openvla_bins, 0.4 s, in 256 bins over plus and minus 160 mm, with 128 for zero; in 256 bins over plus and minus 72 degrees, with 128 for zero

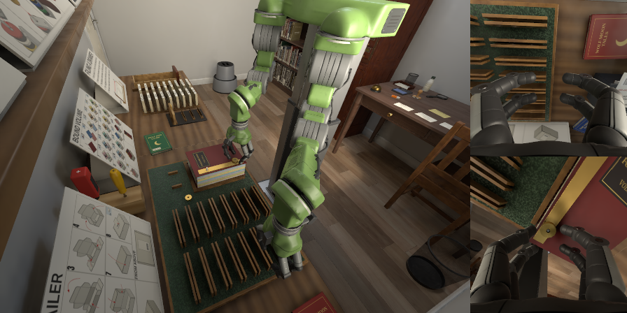R 9 0 875, -5 75 66, -85 -38 36, 37, tips 18 -26 147, 18 26 147, -18 26 146, -18 -26 147. L 102 258 555, -4 76 65, 41 61 -68, 36, tips 18 27 131, 18 -26 131, -18 -26 130, -18 26 131. Base. Camera 695, 5 -75 -66

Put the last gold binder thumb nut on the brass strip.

119 120 111 130 117 119 73 128 128 128 128 128 128 128 128 128 128 128 128 128 128 128 128 128 128 73 128 128 128 128 128 128 128 128 128 128 128 128 128 128 128
